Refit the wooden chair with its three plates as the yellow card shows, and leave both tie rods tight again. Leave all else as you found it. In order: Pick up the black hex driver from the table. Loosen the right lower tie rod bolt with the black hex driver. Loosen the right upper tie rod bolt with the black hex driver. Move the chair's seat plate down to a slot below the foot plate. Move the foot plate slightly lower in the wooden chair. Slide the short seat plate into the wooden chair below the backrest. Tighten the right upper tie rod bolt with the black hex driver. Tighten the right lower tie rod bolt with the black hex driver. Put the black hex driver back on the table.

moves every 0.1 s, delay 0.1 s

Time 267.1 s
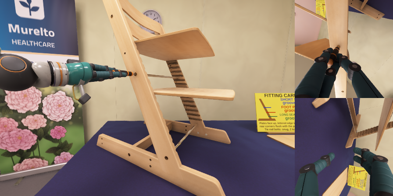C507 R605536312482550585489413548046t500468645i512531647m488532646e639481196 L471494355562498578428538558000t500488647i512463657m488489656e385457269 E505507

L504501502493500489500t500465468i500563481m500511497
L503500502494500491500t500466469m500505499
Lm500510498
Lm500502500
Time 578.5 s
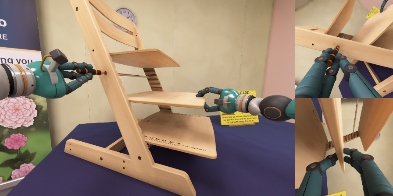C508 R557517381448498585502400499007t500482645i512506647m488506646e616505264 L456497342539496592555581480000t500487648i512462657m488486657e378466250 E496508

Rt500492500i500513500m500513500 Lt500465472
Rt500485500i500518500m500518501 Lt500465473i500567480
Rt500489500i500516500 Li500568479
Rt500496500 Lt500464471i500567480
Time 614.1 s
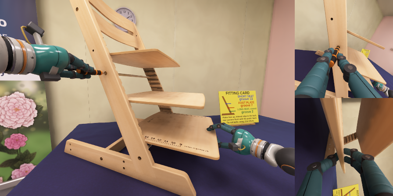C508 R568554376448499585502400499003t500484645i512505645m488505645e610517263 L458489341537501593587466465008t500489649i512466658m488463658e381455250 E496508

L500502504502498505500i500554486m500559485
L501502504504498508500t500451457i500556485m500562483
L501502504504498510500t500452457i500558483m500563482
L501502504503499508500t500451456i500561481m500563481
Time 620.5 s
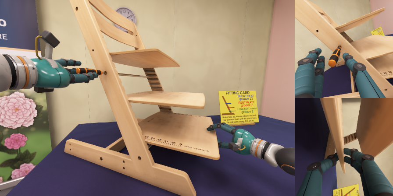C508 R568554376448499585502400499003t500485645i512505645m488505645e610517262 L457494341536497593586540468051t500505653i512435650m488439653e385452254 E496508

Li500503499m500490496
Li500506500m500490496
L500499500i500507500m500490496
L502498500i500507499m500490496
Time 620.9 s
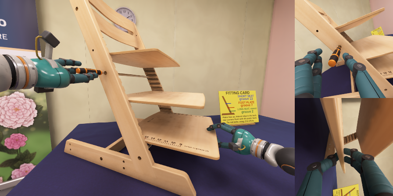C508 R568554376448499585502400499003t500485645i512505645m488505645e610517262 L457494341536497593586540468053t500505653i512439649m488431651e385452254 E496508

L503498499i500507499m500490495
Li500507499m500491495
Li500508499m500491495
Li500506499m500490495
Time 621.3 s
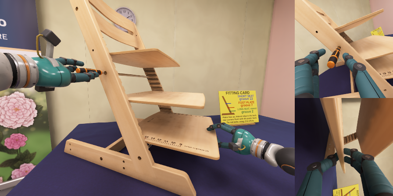C508 R568554376448499585502400499003t500485645i512505645m488505645e610517262 L458494341536497593586540468053t500505653i512447648m488423647e386452254 E496508

Lm500490495
Lm500493496
Lm500499499
Lt500471489i500522508m500542514
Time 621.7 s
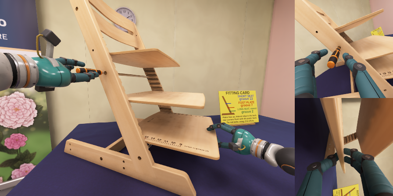C508 R568554376448499585502400499003t500485645i512505645m488505645e610517262 L458494341536497593586540468055t500505653i512452647m488414642e386452254 E496508

Lt500457479i500536509m500567515
Lt500459478m500564511
Lt500470481
Lt500471480i500512499m500536500
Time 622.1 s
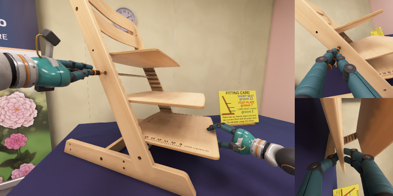C508 R568554376448499585502400499003t500485645i512505645m488505645e610517262 L458494341537497593586540468004t500487647i512479657m488452656e386452254 E496508

Lt500469478i500507499m500540499
Lt500467477m500543498
Lt500463471i500505499m500548496
L500500502t500462471i500506499m500552495
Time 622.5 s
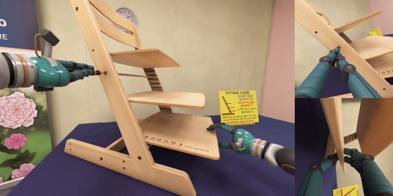C508 R568554376448499585502400499003t500485645i512505645m488505645e610517262 L458494341538497592585541466002t500486647i512481657m488453657e385452253 E496508

L499501503501497501500t500459465i500508499m500555493
L498502504503496505500t500457464i500509499m500557491
L498503505504495508500t500456461i500510498m500561489
L498503505505495509500t500457462i500509499m500563488e509496508
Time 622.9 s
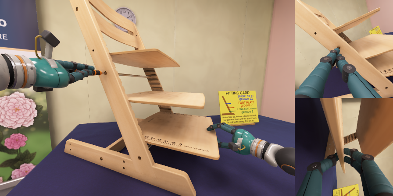C508 R568554376448499585502400499003t500484645i512505645m488505645e610517263 L458494341539497592582546467000t500486647i512481657m488457657e385452253 E496508

L498503504504496507500t500456458i500508499m500565486
Lt500456459i500505500
L499502504500495502500t500455456m500564486
Lt500455457
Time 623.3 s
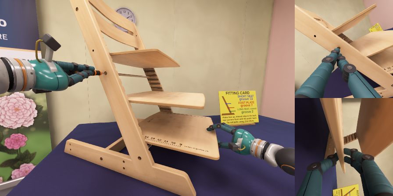C508 R568554376448499585502400499003t500484645i512505645m488505645e610517263 L457495341539495592579553469000t500487647i512481657m488458657e386451254 E496508

Lt500454455m500564486
L499502505501495504500t500455456m500564485
L498503505504494511500t500454453
L497503506506493516500t500454454i500505499m500565485
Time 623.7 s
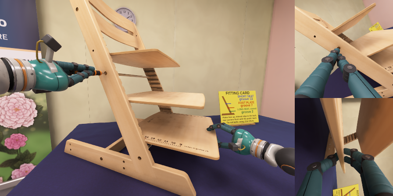C508 R568554376448499585502400499003t500484645i512505645m488505645e610517263 L457495341539495592577556470000t500487648i512481657m488459657e386451254 E496508

L497503506506493517500t500453451m500565484
L496504506507494518500t500454452e506500506
L496504506507494517500t500453450i500504500m500565483e504503505
L496503506506494513500t500454452m500565483
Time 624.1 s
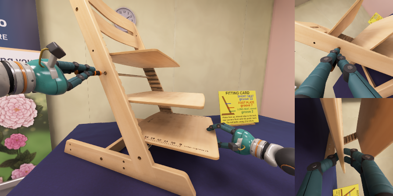C508 R568554377448498585502400499003t500484645i512505645m488505645e610517263 L457496342539494592562576478000t500486647i512481657m488460657e387451255 E496508

Lt500455452i500504500m500566483
Lt500455451m500566482
Li500506499
hold
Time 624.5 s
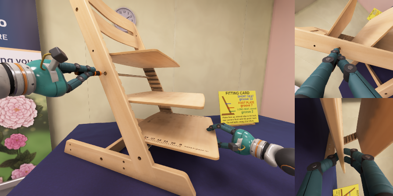C508 R568554376448498585502400499003t500484645i512505645m488505645e609517263 L457496342539494592556581481000t500486647i512480658m488460657e387451255 E496508

L496502505502495504500t500455450
L496502506505495511500m500566481
L495502506507495515500i500504500e502503504
L495502506508495516500m500566481e500505503
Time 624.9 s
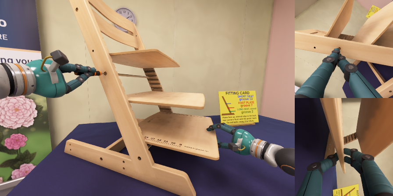C508 R568554376448498585502400499003t500484645i512505645m488505645e609517263 L456496342539494592547587485000t500485647i512481657m488461657e388451256 E496508

L494502506508496516500e501504503
L493509505506497516500t500471464i500507499e498506501
L495511503503498512500t500474468i500508499m500554480e497508500
L495510502500499506500t500473467
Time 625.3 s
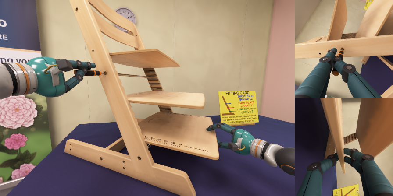C508 R568554377448498585502400499003t500485645i512505646m488505645e610517263 L455495343537491592527596499000t500472638i512474658m488474657e387452256 E496508

L496509502i500509499m500553479
Lt500474469i500509498m500552479
Lt500475470
L498506501t500475471i500509498m500551479
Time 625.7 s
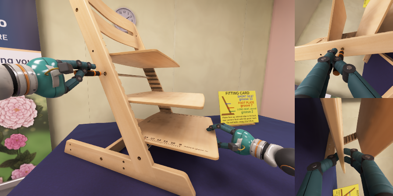C508 R568554377448498585502400499003t500485645i512505646m488505645e609518263 L455495343537491593524597500000t500472638i512475657m488475657e387453256 E496508

L501500500499500500500t500476473i500509497m500551478
L502498500500500500500t500477474i500510497m500550478
L502500499t500477475i500507498
Lt500478476i500507498m500544479
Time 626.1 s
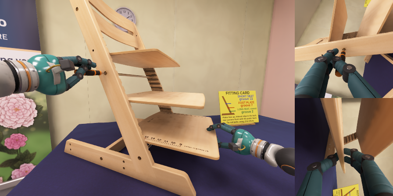C508 R568554376448499585502400499003t500485644i512505646m488505645e610517262 L456493343536490593523597502000t500472638i512479655m488480655e387452256 E496508

Lt500479478i500506498
Lt500480479m500541480
Lt500496495i500486496m500501497
Lt500517507m500471499
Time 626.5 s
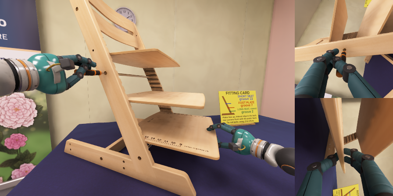C508 R568554376448499585502400499003t500485644i512505646m488505645e610517262 L456493343536490593523597501000t500472638i512479654m488486652e387452255 E496508

L500500500t500516507i500487497m500477500
Li500488496m500483498
Lt500510506i500487496m500488495
Li500486496m500488495
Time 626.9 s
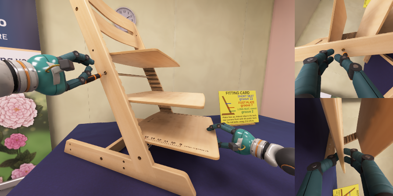C508 R568554376448499585502400499003t500485645i512505645m488505645e610517262 L456493343537491593523597500004t500486644i512466650m488465652e387452255 E496508

Li500486497m500486496
Lt500499499i500491499m500488497
hold
hold
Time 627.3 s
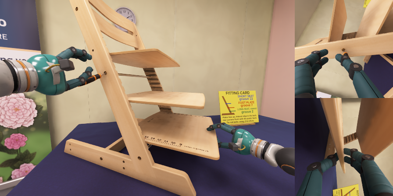C508 R568554376448499585502400499003t500485645i512505645m488505645e610517262 L456493343537491593523597501018t500487645i512453646m488451647e387452255 E496508

Lt500499500i500501500m500499500
Lt500499500i500501500
L500502500
hold
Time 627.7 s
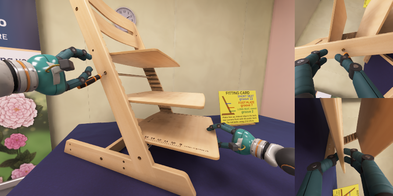C508 R568554376448499585502400499003t500484645i512505645m488505645e610517262 L456494343537491593523597500018t500486644i512452647m488449647e387452255 E496508

hold
hold
hold
hold
